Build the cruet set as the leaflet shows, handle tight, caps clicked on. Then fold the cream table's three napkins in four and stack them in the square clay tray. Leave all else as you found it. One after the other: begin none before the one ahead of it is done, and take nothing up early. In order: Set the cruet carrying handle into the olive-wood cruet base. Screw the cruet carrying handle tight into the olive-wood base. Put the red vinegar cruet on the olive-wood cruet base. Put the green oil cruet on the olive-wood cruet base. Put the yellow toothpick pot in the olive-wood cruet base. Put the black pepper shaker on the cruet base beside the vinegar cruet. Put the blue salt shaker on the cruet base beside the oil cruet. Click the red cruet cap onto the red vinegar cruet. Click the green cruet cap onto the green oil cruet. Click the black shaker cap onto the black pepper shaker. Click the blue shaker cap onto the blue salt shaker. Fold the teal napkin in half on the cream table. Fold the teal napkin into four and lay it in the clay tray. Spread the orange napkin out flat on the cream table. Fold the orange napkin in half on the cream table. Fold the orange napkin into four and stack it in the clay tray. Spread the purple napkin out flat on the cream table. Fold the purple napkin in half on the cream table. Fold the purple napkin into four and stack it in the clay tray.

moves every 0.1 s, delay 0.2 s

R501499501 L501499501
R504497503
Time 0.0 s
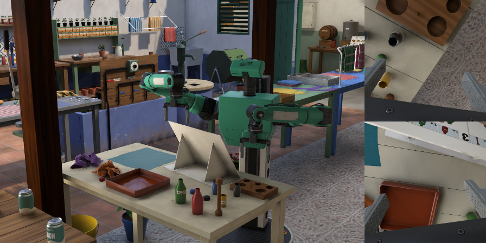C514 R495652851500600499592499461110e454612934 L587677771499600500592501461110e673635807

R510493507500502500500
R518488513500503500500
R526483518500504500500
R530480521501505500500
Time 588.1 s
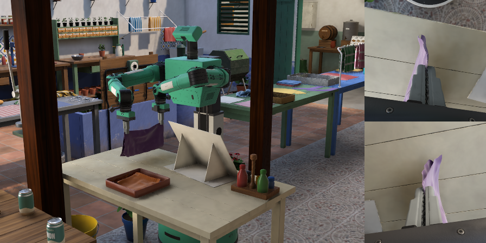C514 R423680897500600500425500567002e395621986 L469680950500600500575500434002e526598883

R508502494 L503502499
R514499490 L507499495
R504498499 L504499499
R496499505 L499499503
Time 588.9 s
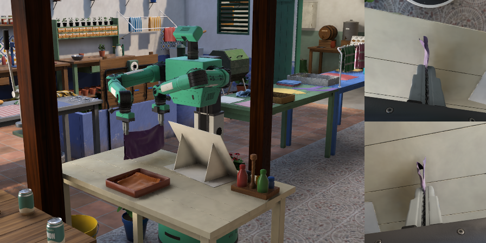C514 R421682899500600500426500567002e394622988 L468682951500600500575500434002e525600883

hold
hold
hold
hold
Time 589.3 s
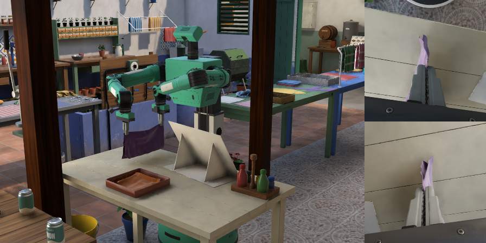C514 R421682898500600500426500567002e394622988 L468682951500600500575500434002e524600883

hold
hold
hold
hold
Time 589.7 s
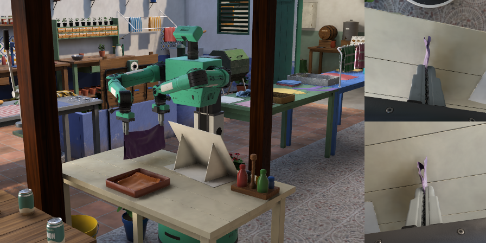C514 R421682899500600500426500567002e394622988 L468682951500600500575500434002e524600883

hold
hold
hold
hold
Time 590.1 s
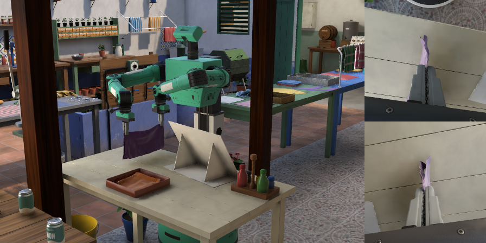C514 R421682899500600500426500567002e394622988 L468682951500600500575500434002e524600883

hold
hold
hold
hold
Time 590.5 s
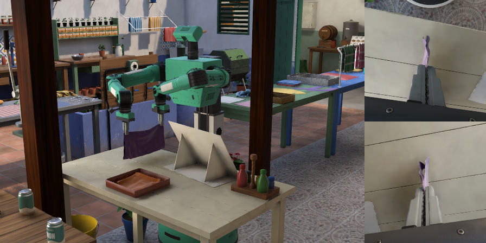C514 R421682899500600500426500567002e394622988 L468682951500600500575500434002e524600883

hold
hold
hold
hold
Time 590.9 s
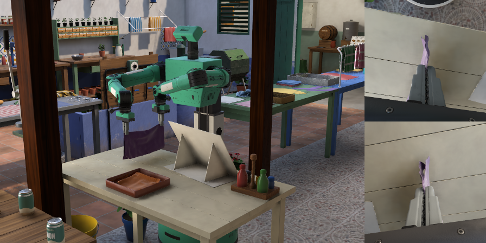C514 R421682899500600500426500567002e394622988 L468682951500600500575500434002e524600883

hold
R496499505 L496500505
R492500509 L491500509
R485500515 L485500515e480500510
R481500519 L481500519e476500512
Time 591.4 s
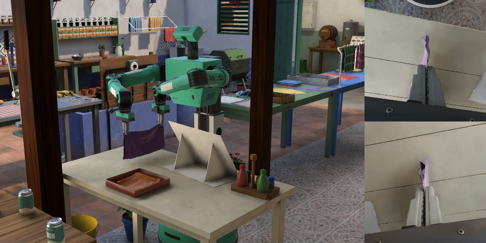C514 R420682899500600500426500567002e394622988 L467682951500600500575500434002e524600884

R478500521 L479500521e474502514
R478500522 L478500521
R478500522 L478501522500500501500
R478499521 L478501522
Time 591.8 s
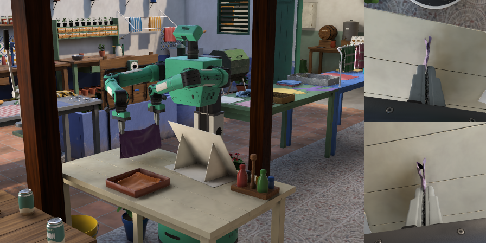C514 R413682906500600500426500567002e388621995 L460682958501600500575499434002e514600888

R478500521 L478501522
R478500522 L478500522
R478500522 L478500522
R478500521 L479500521e479502519
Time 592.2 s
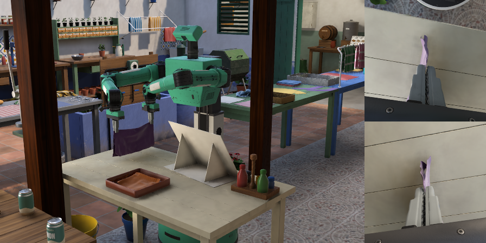C514 R403683914500600500426500567002e382621999 L450683967500600500575500434002e503602895

R480500519 L481500519
R483499517 L483500517500501501500
R488499513 L487500513
R492499509 L492500509
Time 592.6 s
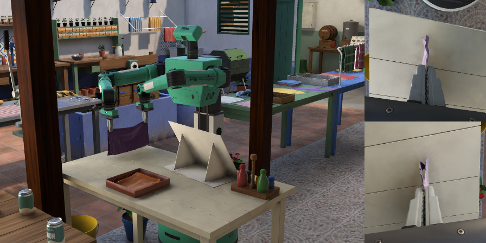C514 R393683923500600500426500567002e377621999 L441683975500600500575500434002e494603904

R497501504 L497501504
R500502501 L500502501
R502506500 L503506499
R504509498 L504509498
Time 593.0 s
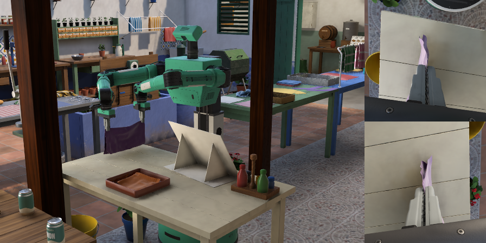C514 R389684927500600500426500567002e375621999 L436684979500600500574500433002e490605908

R506513496 L506513496
R509514494501500501500 L508514494
R511512492 L511512492501500501500
R511507491501500502500 L511508491501500502500
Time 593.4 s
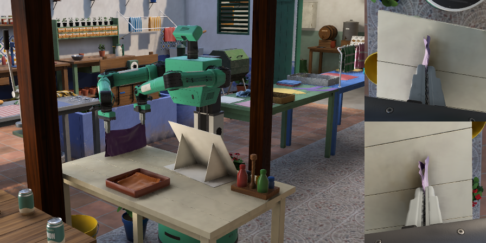C514 R389687926500600500426500567002e376623999 L437687979500600500574500433002e490607907

R512506490 L512507490501500502500
R514508490501500502500 L513509490501500501500e511503489
R514512489501500502500e510505481 L515511489502500501500e515504487
R515513487501500502500e511504480 L516513487502500502500
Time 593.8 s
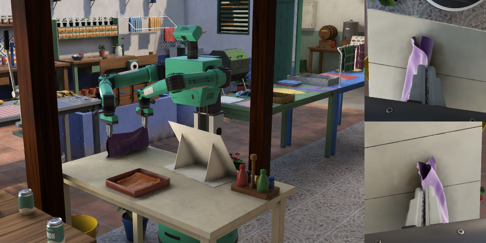C514 R394692922498600502426498567002e379625999 L441692975498600501574502433002e494609903

R516514486501500502500 L517514486502500502500
R517514487502500502500 L517515487502500502500
R511509492 L511509492
R505502497
